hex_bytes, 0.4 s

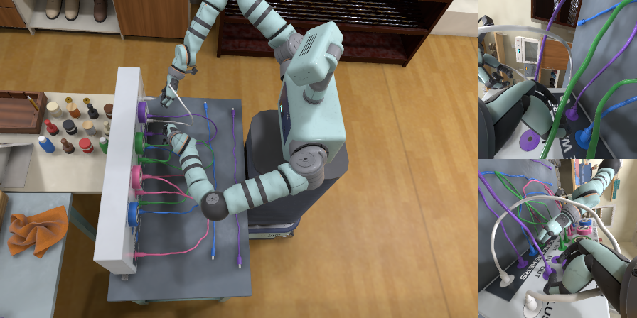R -155 1163 788, -57 82 -3, 5 0 -100, 13, tips 14 21 90, 14 58 91, 5 37 62. L -149 1263 683, -58 81 6, 4 11 -99, 15, tips 14 -20 90, 14 -58 91, 6 -37 62. Base. Camera 1382, 11 90 43, 99 -12 0

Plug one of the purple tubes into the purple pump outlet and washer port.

8535DB58A82E7F683CD268027FE80C8008008008008008007C19E847E800800800CFC800800800800800800800800800800800800
